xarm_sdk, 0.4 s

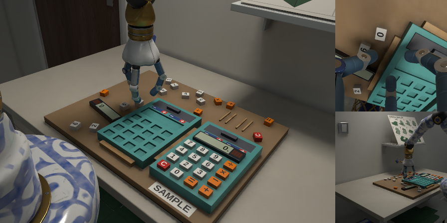R 487 127 883, 1 0 -100, -7 -100 0, 45, tips 0 -31 146, 26 15 146, -26 15 146. Base. Camera 17 -328 1252, 66 51 -55, 64 -77 5
arm.set_servo_cartesian([487.2, 127.2, 883.4, 179.9, -0.4, -4.0])
arm.set_gripper_position(268)
arm.move_thumb(0.0, -30.6, 146.4)
arm.move_index(26.2, 15.3, 146.4)
arm.move_middle(-26.4, 14.9, 146.4)
base.move(0.0, 0.0, 0.0)

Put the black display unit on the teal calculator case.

arm.set_servo_cartesian([435.2, 219.3, 879.5, 180.1, -0.1, -8.5])
arm.set_gripper_position(271)
arm.move_thumb(0.0, -30.7, 146.1)
arm.move_index(26.3, 15.4, 146.3)
arm.move_middle(-26.6, 15.2, 146.3)
base.move(-0.1, 0.0, 0.0)
